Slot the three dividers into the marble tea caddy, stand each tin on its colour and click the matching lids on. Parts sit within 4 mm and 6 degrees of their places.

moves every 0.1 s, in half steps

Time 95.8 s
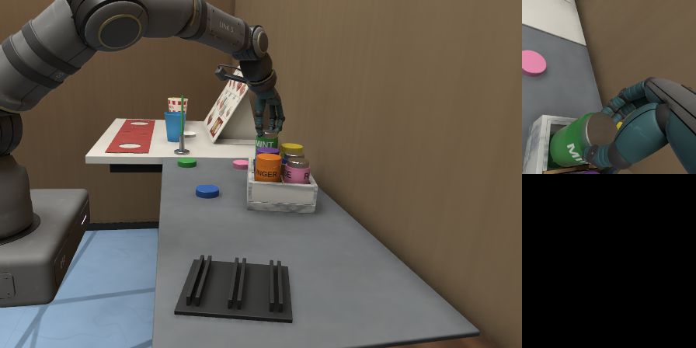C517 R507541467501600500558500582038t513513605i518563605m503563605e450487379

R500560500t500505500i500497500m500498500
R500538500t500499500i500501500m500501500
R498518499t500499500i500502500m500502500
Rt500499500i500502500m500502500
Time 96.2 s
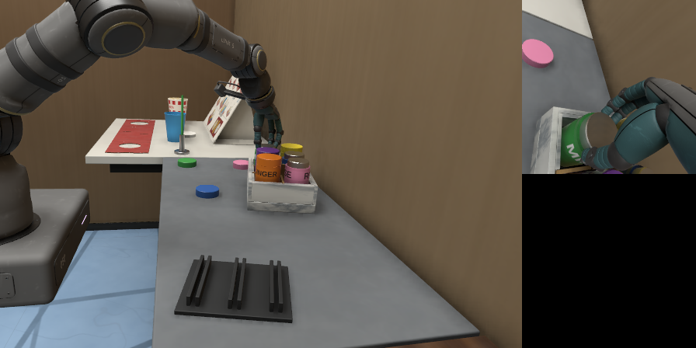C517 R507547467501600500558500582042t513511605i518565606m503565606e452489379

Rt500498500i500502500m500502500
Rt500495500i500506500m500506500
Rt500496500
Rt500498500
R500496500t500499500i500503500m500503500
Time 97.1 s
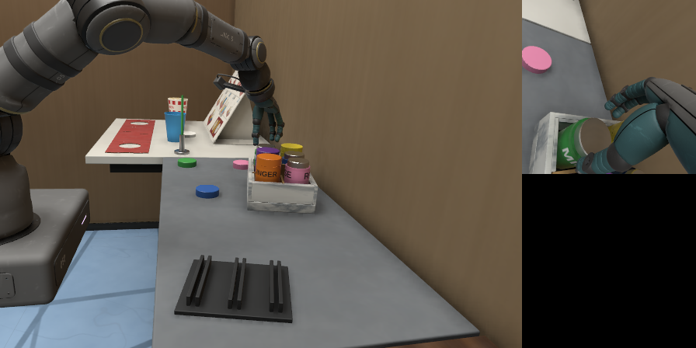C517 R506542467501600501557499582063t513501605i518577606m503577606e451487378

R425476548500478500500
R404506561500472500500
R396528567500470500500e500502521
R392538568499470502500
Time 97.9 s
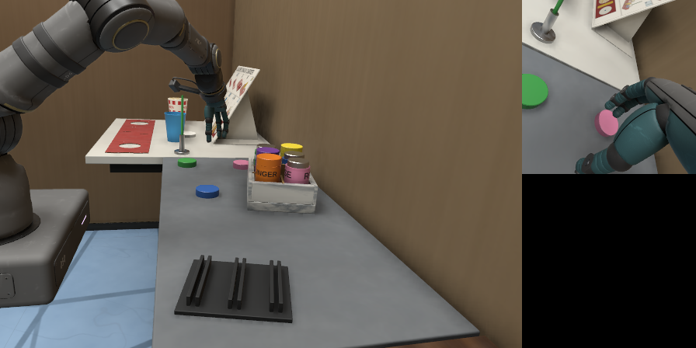C517 R472549489500600500526500597064t513501605i518578606m503578605e450487388

R399548566502472501500
R409552558502474501500
R433554540e506524543
R462548522500490500500e506520529
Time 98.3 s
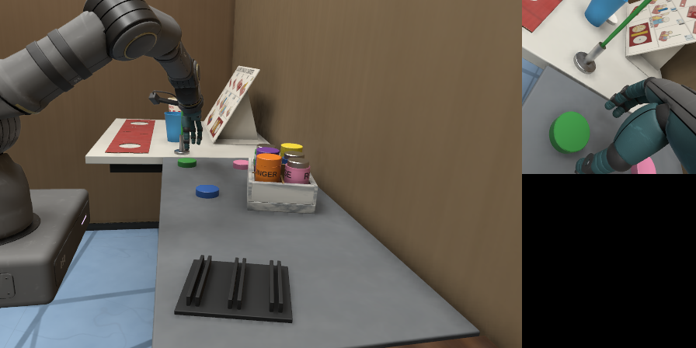C517 R456558500500600500511500599064t513501605i518578606m503578605e450490397

R486532506
R496514501
hold
R501500498
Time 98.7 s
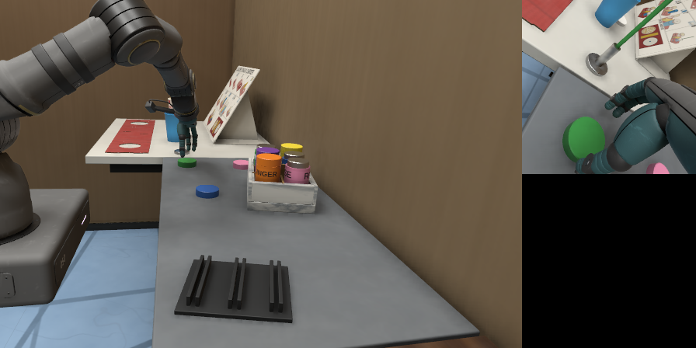C517 R454562501500600500509500600064t513501605i518578606m503578605e450492399

hold
R502500499
R502510499
R503522497499502502500
R501532496
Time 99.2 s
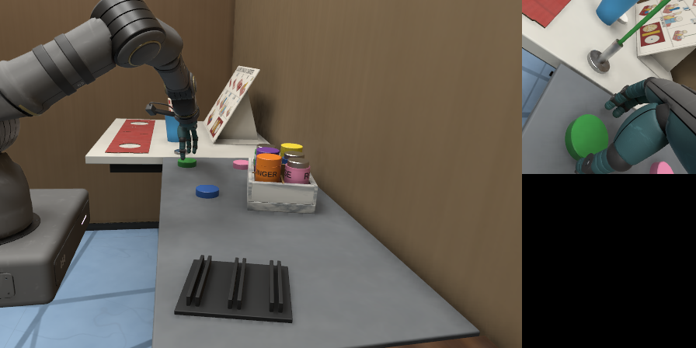C517 R454565501500600500510500600064t513501605i518578606m503578605e450492400

R501534498t500502500i500499500m501497500
R501528498t500504500i500496500m501495500
R500520500t500504500
R501510498t500504500i500496500m500495500
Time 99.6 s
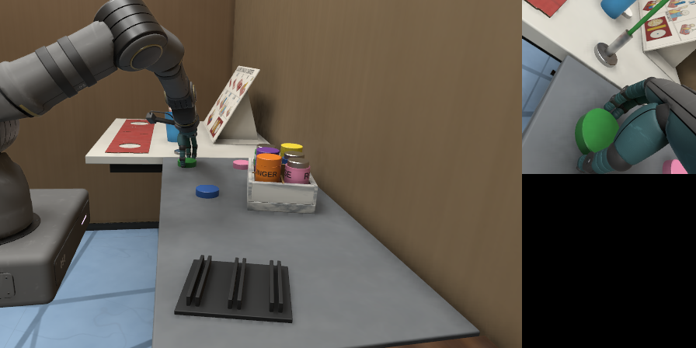C517 R454570501499600500510500599057t513504605i518574606m504573606e451494401

Rt500504500i500496500m500495500
Rt500504500i500496500m500495500
Rt500504500i500496500m500495500
Rt500504500i500496500m500495500
Rt500499500i500496500m500500499
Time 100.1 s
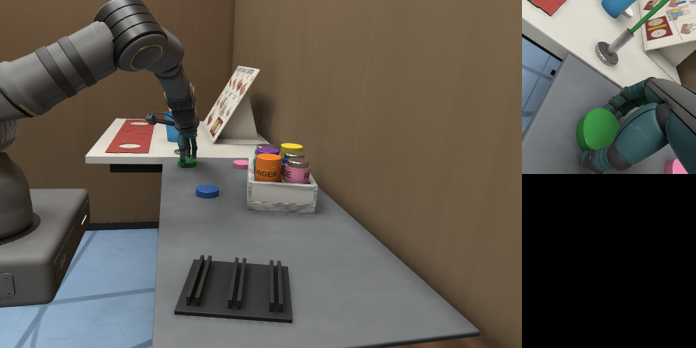C517 R454570501499600500510500599048t513507605i518569606m504568606e451494401

Ri500495500
Rt500506500i500497500m500497500
Rt501519498i500491499m500493499
R502496499t502530494i499485497m500490498
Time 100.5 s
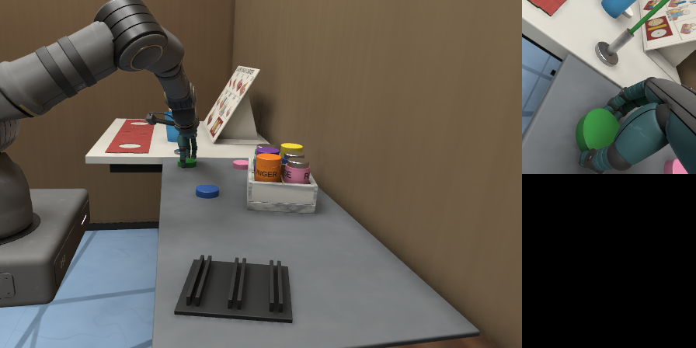C517 R454570501499600500510500599045t513509605i518567606m504567605e451494401

R505480497t502531493i499482496m500489497
R513460491500504500500t502532492i499480495m500487497
R532438476500512500500
R555424462500520500500
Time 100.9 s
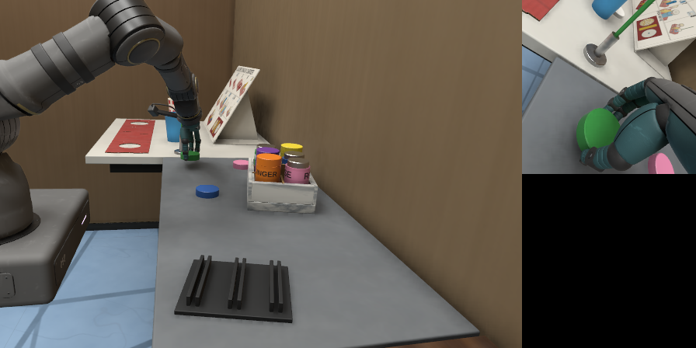C517 R458563499500600500514500599044t513510605i518566605m503567605e450492399

R576422448500526500500e496472444
R589428439500528500500e496476443
R599436434500530500500
R602440433500530500500
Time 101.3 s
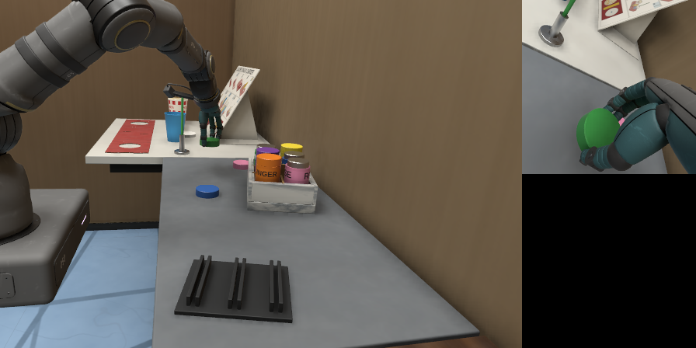C517 R473550488500600500531500595044t513510605i518566605m503567605e449487389

R602446431500530500500
R602450431500528500500
R605454429500530500500
R607460430500530500500
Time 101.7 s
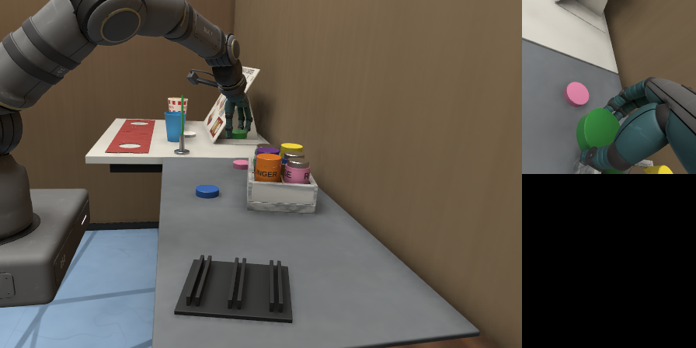C517 R491542476499600500547500588044t513510605i518566605m503567605e448485382

R602470433500528500500
R594484439500522500500e514516481
R568504454500514500500
R542522471500508500500
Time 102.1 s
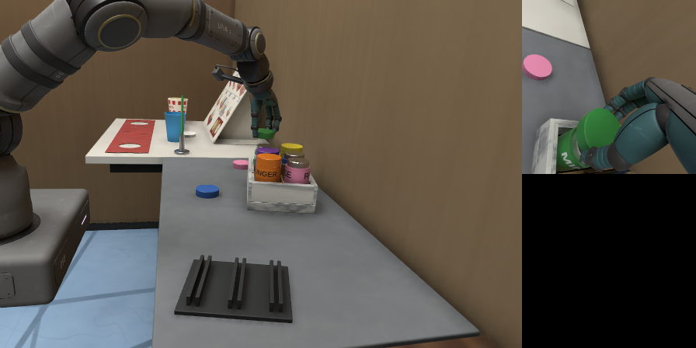C517 R506540467499600501558500582044t513510605i518566605m503567605e450487378

R519522487
hold
Rt501531492m501487497
hold
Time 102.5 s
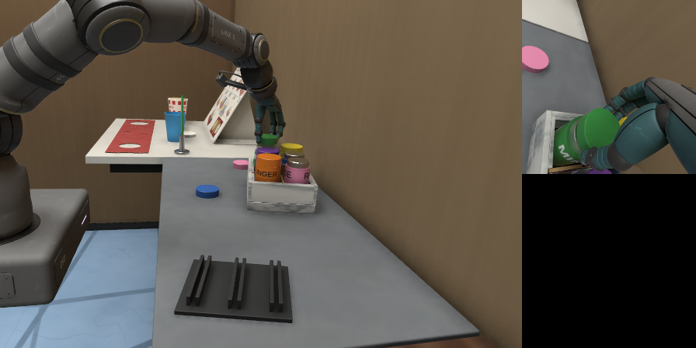C517 R508542466499600500558500581044t513510605i518566605m503566605e451488378

hold
hold
R498502501
R497506503498500499500
R497512503
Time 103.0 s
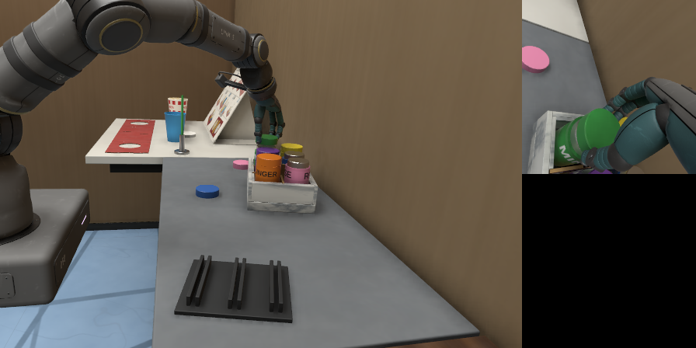C517 R507543466499600500558500581044t512509605i518566605m503566605e451488378

R499516502
R500518500
R501518498
R501518498
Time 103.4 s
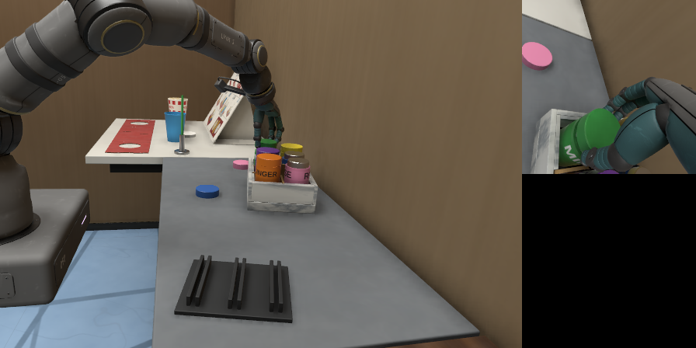C517 R507546467499600499558501581044t512509605i518566605m503566605e451488379

R501518498
R501518498
R501518498
hold
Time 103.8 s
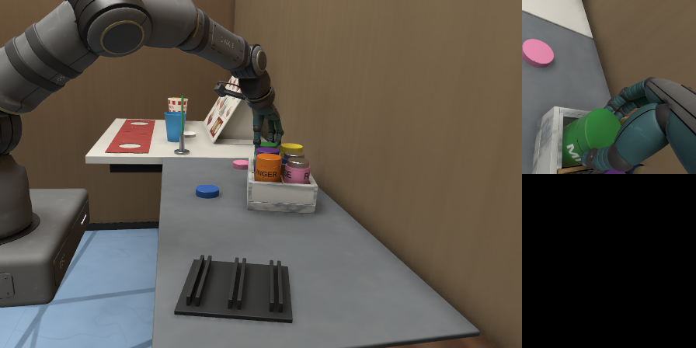C517 R507548466500600500558500581044t512509604i518565605m503566605e452489379

hold
hold
R502506499
R504498499t501525496i499486498m501491498
Rt500508500i500495500m500497500
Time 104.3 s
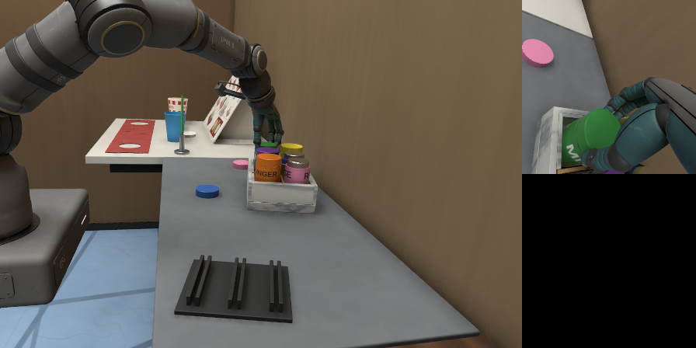C517 R507547467500600500558500581045t512509604i518566605m503566605e452489379

R502502499t500499500i500501500m500501500
Rt500499500i500501500m500501500
Rt500499500i500502500m500502500
Rt500499500i500502500m500502500
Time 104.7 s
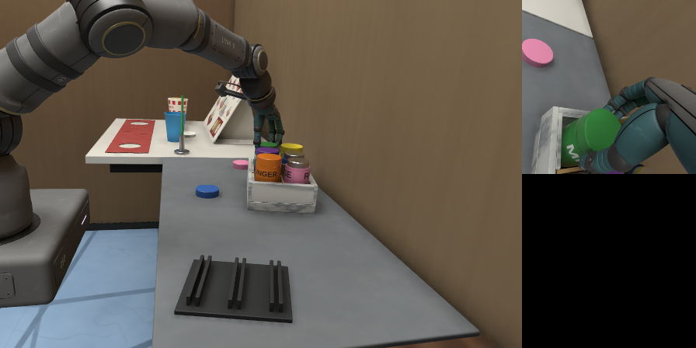C517 R507548467500600499558501581050t512506604i518568605m503568605e452489379

R500498500t500496500i500505500m500505500
R500480500t501493500i500510500m500510500
R499460502500502500500t501495500i500508500m500508500
R495442515500510500500
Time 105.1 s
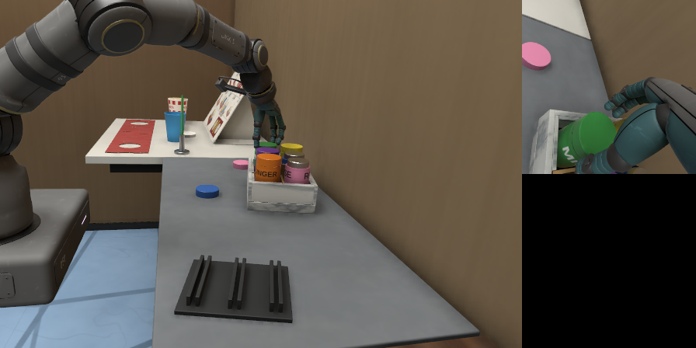C517 R507544467500600499559501581064t513500605i518577605m503577605e451488379

R488438532500518500500t501500500
R476464560500526500500t500501500e482484553
R467498580500532500500
R462532597501536498500
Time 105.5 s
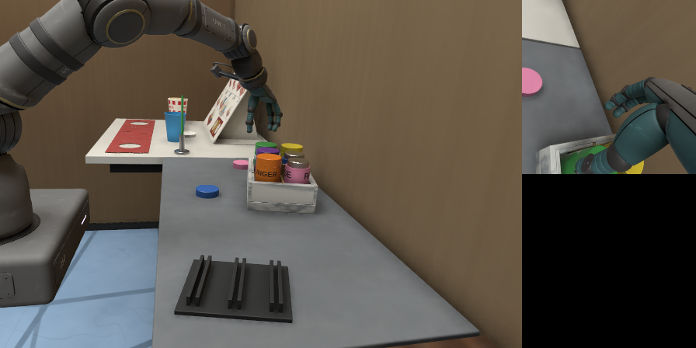C517 R503539477499600499571501570064t513501605i518577605m503578605e448485388

R461552603501538498500
R461562603501538498500
R459568600502538499500
R463570593502536499500
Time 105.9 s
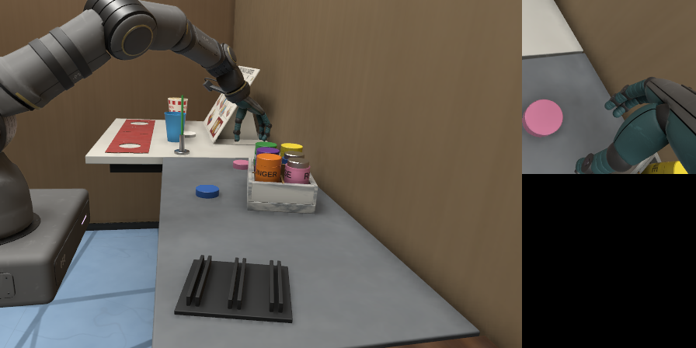C517 R496550495499600500585501552064t513501605i518577605m503578605e445490406

R466572584501532498500
R476566558501522498500
R486554531
R495532509
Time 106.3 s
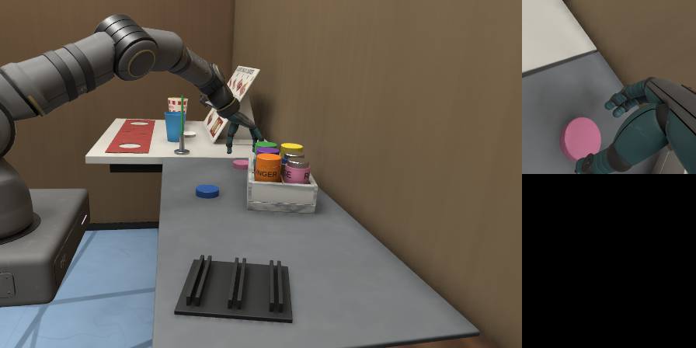C517 R492561505500600500591500541064t513501605i518577605m503578605e442499419

hold
R500504500
hold
hold
